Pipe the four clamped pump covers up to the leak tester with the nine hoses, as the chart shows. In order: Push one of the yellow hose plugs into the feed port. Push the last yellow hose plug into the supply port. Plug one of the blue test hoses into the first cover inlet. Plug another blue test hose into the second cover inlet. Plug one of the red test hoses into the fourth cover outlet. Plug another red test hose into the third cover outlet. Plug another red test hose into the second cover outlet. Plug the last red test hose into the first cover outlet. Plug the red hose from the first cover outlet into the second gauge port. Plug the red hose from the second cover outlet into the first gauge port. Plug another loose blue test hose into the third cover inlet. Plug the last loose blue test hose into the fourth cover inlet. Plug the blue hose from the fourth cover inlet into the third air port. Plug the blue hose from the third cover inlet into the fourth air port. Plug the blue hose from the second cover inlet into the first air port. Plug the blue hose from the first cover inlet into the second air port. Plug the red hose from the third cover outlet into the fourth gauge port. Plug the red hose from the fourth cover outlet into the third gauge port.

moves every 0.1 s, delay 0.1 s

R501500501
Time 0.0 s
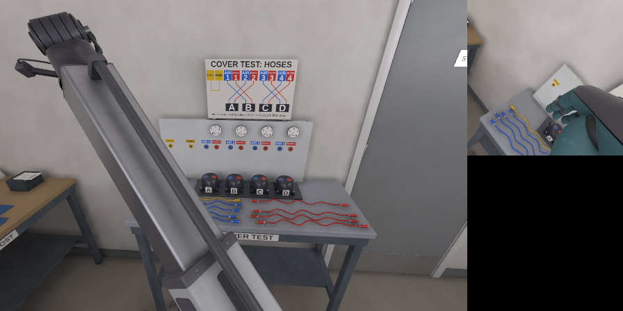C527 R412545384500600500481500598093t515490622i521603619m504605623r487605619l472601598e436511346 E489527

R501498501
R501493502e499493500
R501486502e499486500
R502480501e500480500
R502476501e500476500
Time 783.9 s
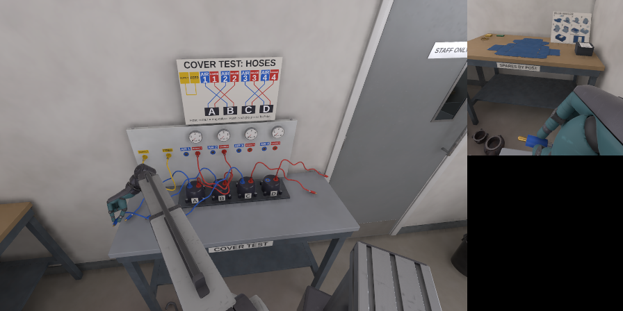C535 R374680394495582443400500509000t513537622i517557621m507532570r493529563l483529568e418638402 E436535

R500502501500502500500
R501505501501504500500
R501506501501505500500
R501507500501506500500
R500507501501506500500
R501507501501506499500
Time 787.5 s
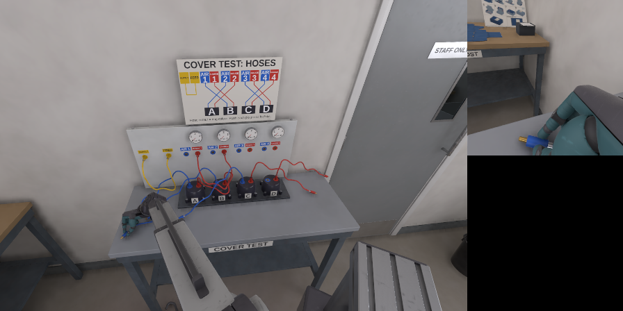C535 R376705395470585457418500557000t513536622i516558621m507532570r492529563l482528569e429657383 E436535

Ri500501500
Rt500500499
Rt500497500i500503501
Rt501492499i499507501m500500504r500500503l501501501
Rt502493500i499508501m500500507r500501506l500501500
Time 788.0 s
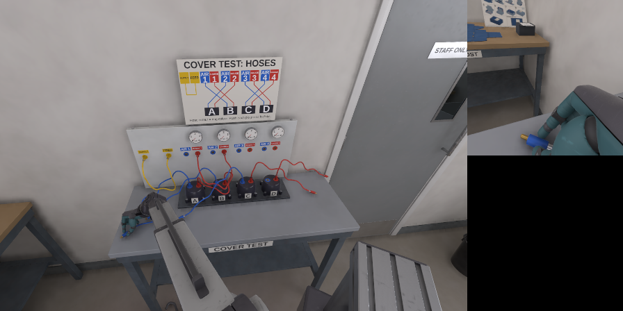C535 R376704395470585457418500557000t513534622i517560622m507532570r492529563l482528568e429657383 E436535

Rm499503513r500500506l501501500
Rt501499500i499502500m499502510r499501510l501502500
Rm500503509r499501508
Rm500502505
Rt501501500l501501501
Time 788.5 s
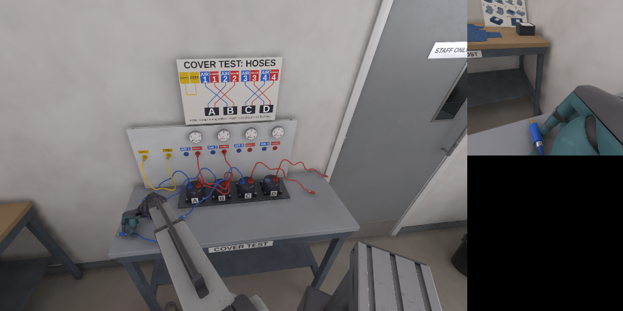C535 R376704395470585457418500557009t515527622i516567623m506534584r492530573l481530569e429657383 E436535

Rr500501503l501501501
hold
Rt500501500l501501501
R499499500l501501501
hold
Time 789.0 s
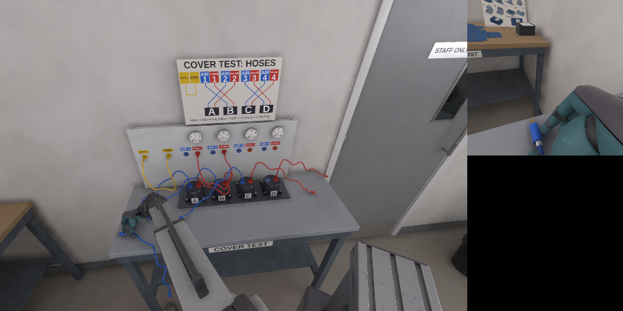C535 R376704395470585457418500557009t516528622i515567623m506536586r492531577l482531570e429657383 E436535

R500498500
R500497500t499501500
hold
hold
R499500501
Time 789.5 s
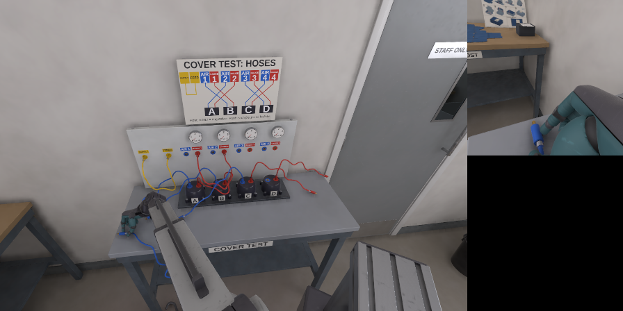C535 R376703395470585457418500557009t515528622i515567623m506536586r492531578l482532571e429656383 E436535

hold
hold
hold
hold
hold
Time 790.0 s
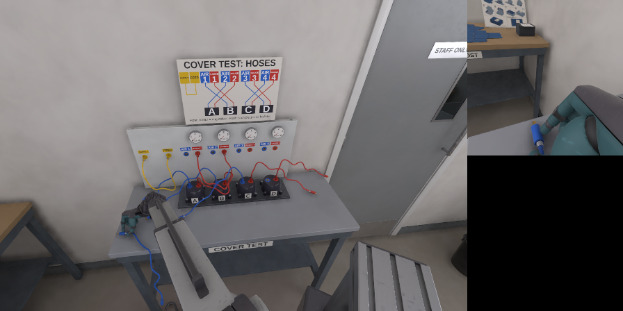C535 R376703395470585457418500557009t515528622i515567623m506536586r492531578l482532571e429656383 E436535

hold
Rt500502500
Ri499499500
hold
hold
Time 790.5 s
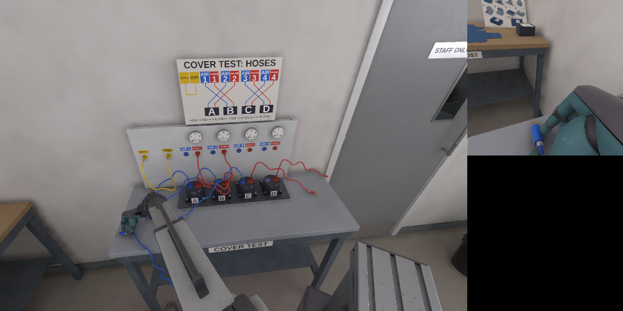C535 R376703395469585457418500557009t515528622i515567623m506536586r492531578l482532571e429656383 E436535

Rt500501499
hold
hold
hold
hold
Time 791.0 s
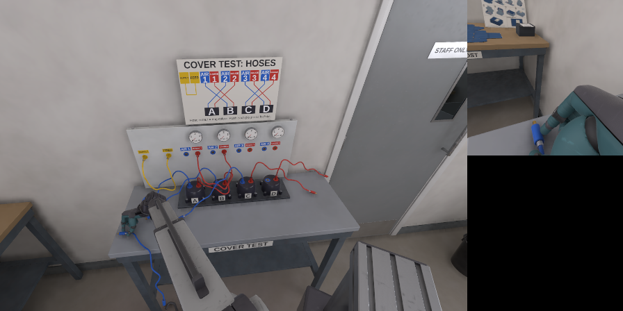C535 R376703395469585457418500557009t515528622i515567623m506536586r492531578l482532571e429656383 E436535

hold
Rt499501500
hold
hold
hold
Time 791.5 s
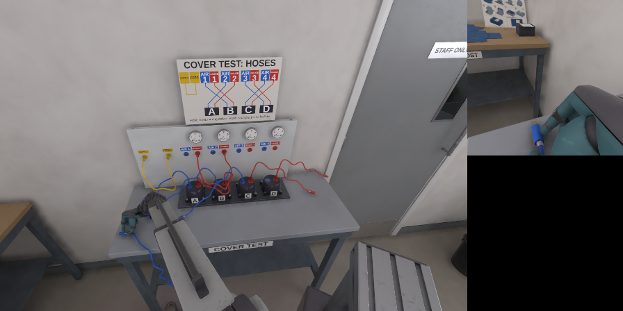C535 R376703395469585457418500557009t515528622i515567623m506536586r492531578l482532571e429656383 E436535

hold
hold
hold
Rt500501499
hold
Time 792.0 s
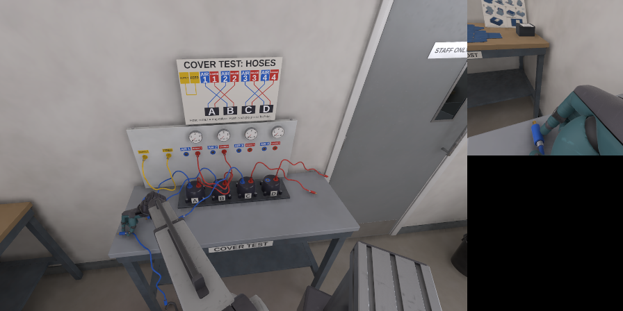C535 R376703395469585457418500557009t515528622i515567623m506536586r492531578l482532571e429656383 E436535

hold
hold
Rt500501500
hold
hold
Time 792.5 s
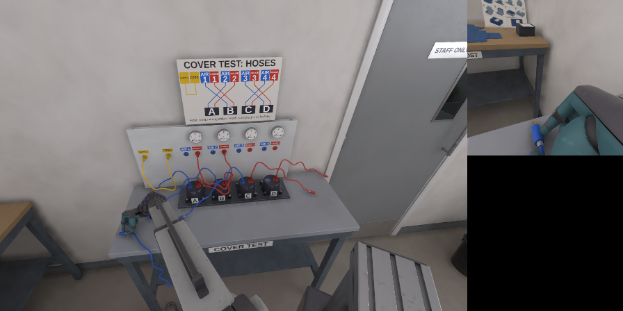C535 R376703395469585457418500557009t515528621i515567623m506536586r492531578l482532571e429656383 E436535

hold
Rt500501500
hold
hold
hold
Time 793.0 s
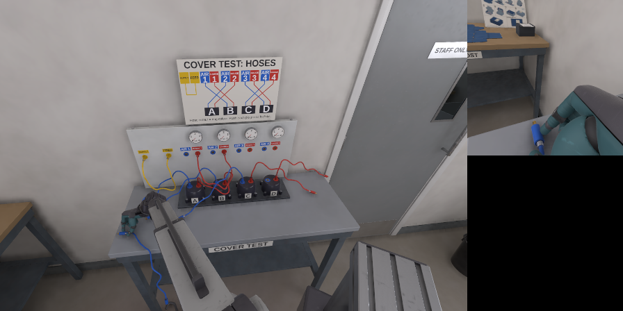C535 R376703395469585457418500557009t515528622i515567623m506536586r492531578l482532571e429656383 E436535

Rt500501500
hold
hold
hold
hold
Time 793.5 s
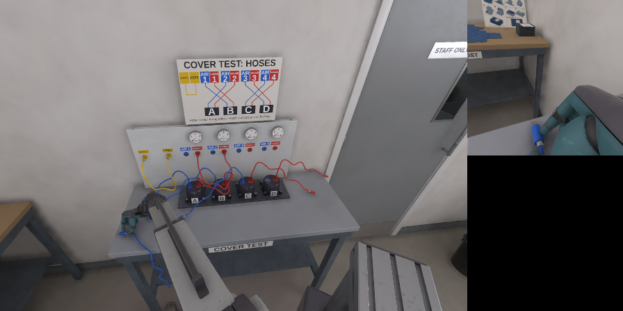C535 R376703395469585457418500557009t515528622i515567623m506536586r492531578l482532571e429656383 E436535

hold
hold
hold
hold
hold
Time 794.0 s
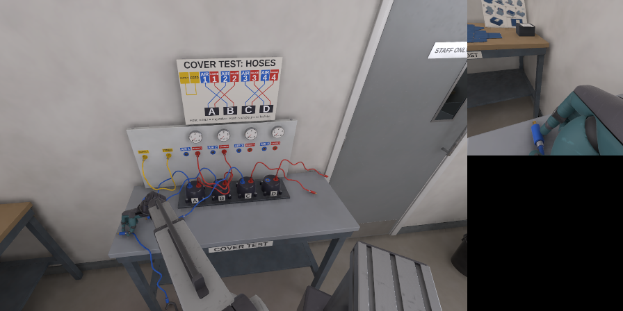C535 R376703395469585457418500557009t515528622i515567623m506536586r492531578l482532571e429656383 E436535

hold
hold
hold
hold
hold
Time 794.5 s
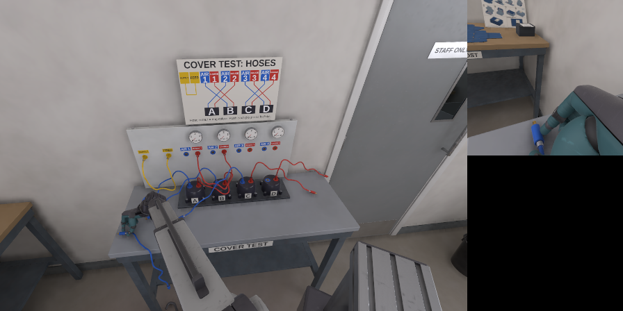C535 R376703395469585457418500557009t515528622i515567623m506536586r492531578l482532571e429656383 E436535

hold
hold
hold
hold
R499503500499500500500t500503500i500499500
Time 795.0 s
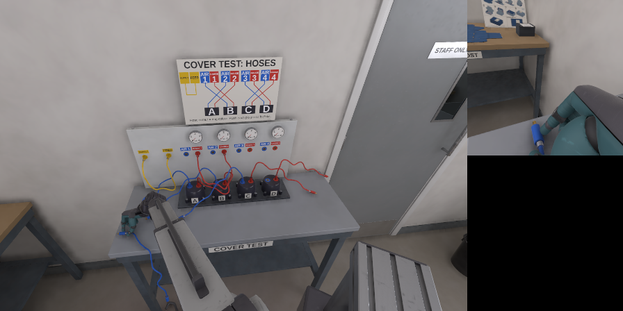C535 R376703395469585457418500557009t515528622i515567623m506536586r492531578l482532571e429656383 E436535

R500506500498500501500t500505500
R500506501
R499505501t500506500
R499504500t500506500
hold
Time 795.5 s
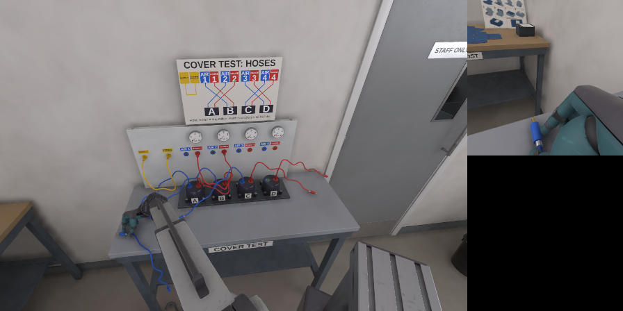C535 R376705395468584455418500558006t515530622i515567623m506536586r492531578l482532571e429658384 E436535

Rt499506499
hold
Rt498506499
hold
Rt498505499
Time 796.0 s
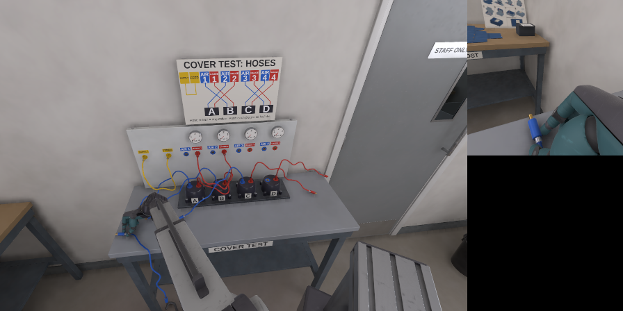C535 R376705395469584455418500557001t517535623i515567623m506536586r492531578l482532571e429658384 E436535

Rt498506499
hold
hold
Rt498506499
hold
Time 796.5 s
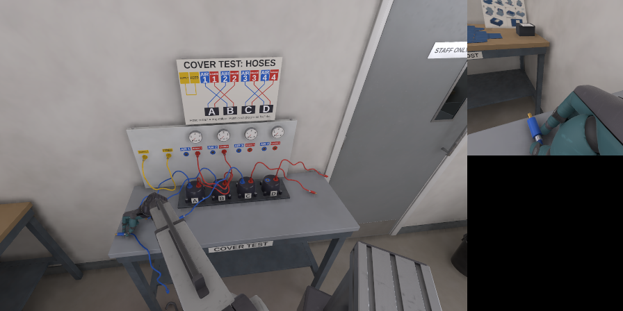C535 R376705395469584455418500557000t517538623i515567623m506536586r492531578l482532571e429658384 E436535

Rt498506499
Rt498506499
Rt498506499
Rt497507499
hold
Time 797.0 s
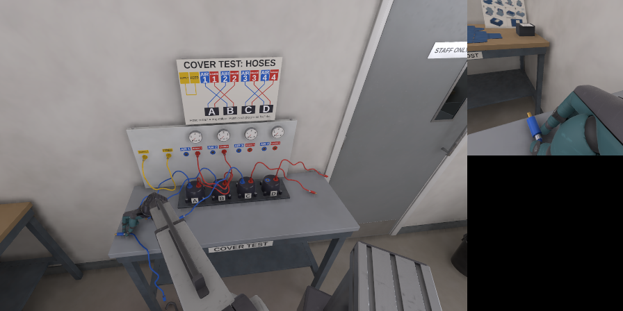C535 R376705395469584455418500557000t517540623i515567623m506536587r492531578l482532571e429658384 E436535

Rt497508498
Rt498506497i501495500
Rt498511495i501490499m500499497r500499498l501500498
Rm500498496r500499496
Rm500498496l501500497
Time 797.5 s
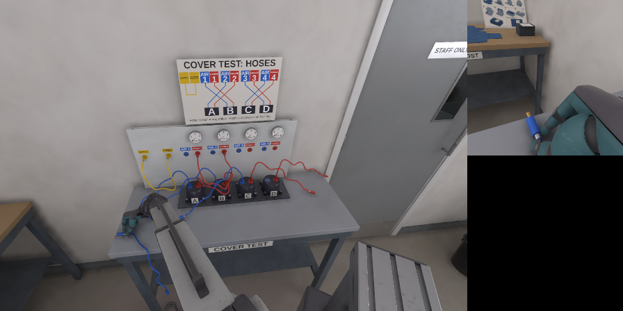C535 R376705395469584455418500557000t518541623i515566623m506537587r492531578l482532570e429658384 E436535

Rt498511496i501493499m500498496r500499496l501500497
Rt498512495i501492498m501498496r500499496l501500497
Rt499513495i502490498m501498496
Rt499515494i502489497m501498496r500500497l501500498
Rt499515493i502488497m500498496r500500497l501500498
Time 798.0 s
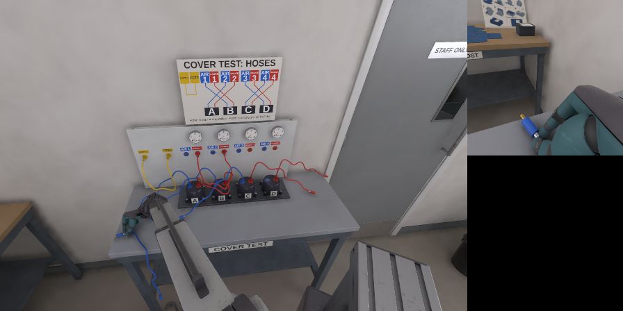C535 R376705395469584455418500558000t518544622i516562622m506536583r492530572l482531565e429658384 E436535

Rt499517493i501487497m500498496r500500497l501500498
Rt500518492i502485496m500499496r499500497l501500498
Ri502484495m500499496r499500497
Rt501520491i503483495m501499496l501500499
Rt501521490i503481494m501499496r500500497l501500499
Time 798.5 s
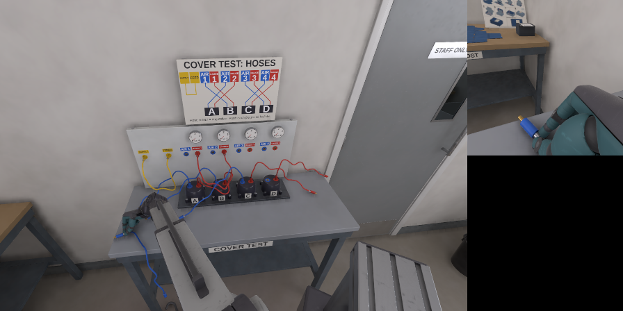C535 R376705395469584455418500558000t517545622i516561622m506536581r492530569l482531562e429658384 E436535

Rt501522489i503480494m501499496l501500498
Rt501523488i503479493m500499496r500500497
Rt501524488i504477493m500499496r500500497
Rt502525487i504476492l501500499
Rt502526486i504475491m501499496r500500497l501500499
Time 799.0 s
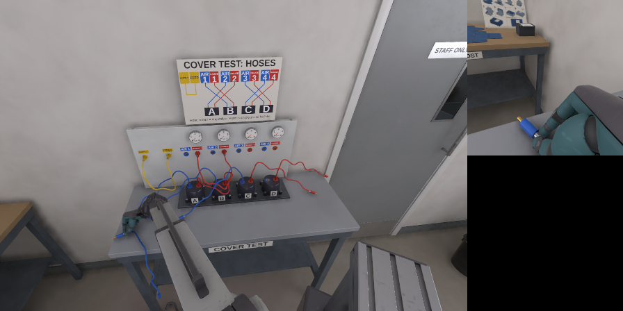C535 R376705395469584455418500558000t517545622i516562622m506536580r492530566l482531560e429658384 E436535

Rt500522489i502479493m501499496l501500498
Rt497514493i498487496m500499496r499499498l501500498
Rt496513494i497488497m500499496
Rt497514494
Ri500486496m500499497r500500499
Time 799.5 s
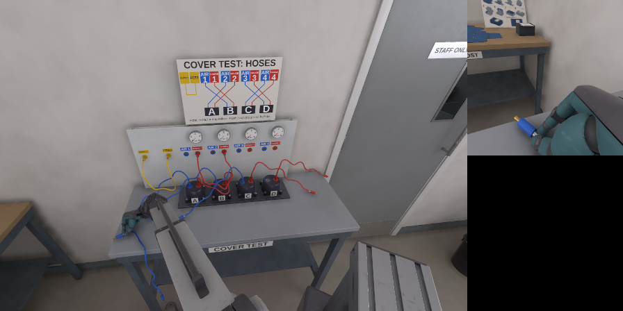C535 R376705395469584455418500558000t519546622i518562622m506535575r492529564l482531557e429658384 E436535

Rt500517492i502483495
Rt501520490i503480494
Rt501522488i504478493m501499497
Rt502525486i505475491
Rt502527485i505472490
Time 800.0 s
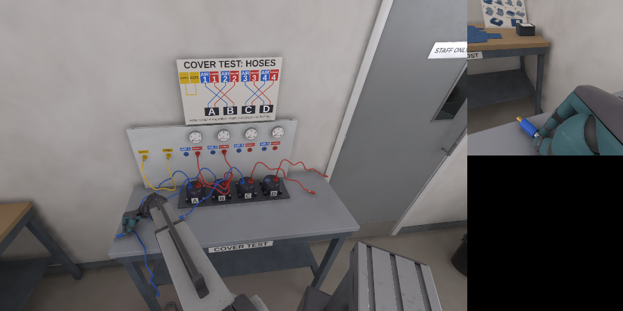C535 R376705395469584455418500558000t517546622i516562622m506534574r492529563l482531557e429658384 E436535

Rt502524487i505475492
Rt502527485i505473490
hold
hold
hold
